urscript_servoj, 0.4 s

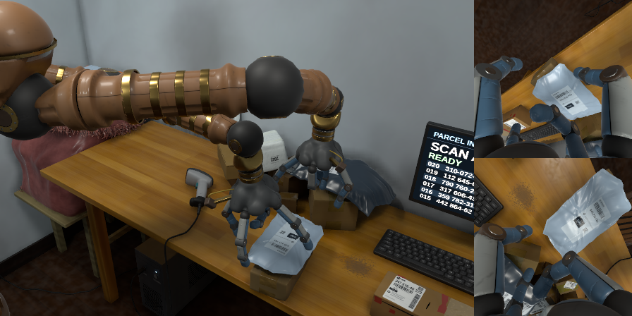R joints 62 98 -115 82 103 -71 -83, 685 -560 180, -8 -1 -100, -15 99 0, 174, tips 0 -67 179, -26 0 113, 0 127 170, -77 0 179. L joints -41 77 -83 48 70 -79 9, 462 -528 165, 10 -12 -99, -14 98 -14, 174, tips 0 68 179, 90 0 179, 0 -126 170, 26 0 113. Torso joints 350. Camera -268 -990 875, 70 52 -49, 60 -80 0
servoj([1.0776, 1.7142, -2.0141, 1.4272, 1.7989, -1.2388, -1.4570]) # right
rq_move(27) # right
set_thumb([0.000, -0.067, 0.179]) # right
set_index([-0.026, 0.000, 0.113]) # right
set_middle([0.000, 0.127, 0.170]) # right
set_ring([-0.077, 0.000, 0.179]) # right
servoj([-0.7185, 1.3478, -1.4545, 0.8430, 1.2223, -1.3797, 0.1499]) # left
rq_move(28) # left
set_thumb([0.000, 0.068, 0.179]) # left
set_index([0.090, 0.000, 0.179]) # left
set_middle([0.000, -0.126, 0.170]) # left
set_ring([0.026, 0.000, 0.113]) # left
set_torso([0.350])

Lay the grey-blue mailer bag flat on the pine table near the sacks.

servoj([1.1176, 1.6806, -2.0595, 1.4902, 1.7324, -1.1502, -1.4269]) # right
servoj([-0.7505, 1.3033, -1.4353, 0.7009, 1.2259, -1.3099, 0.0539]) # left
set_ring([0.025, 0.000, 0.113]) # left
set_torso([0.348])
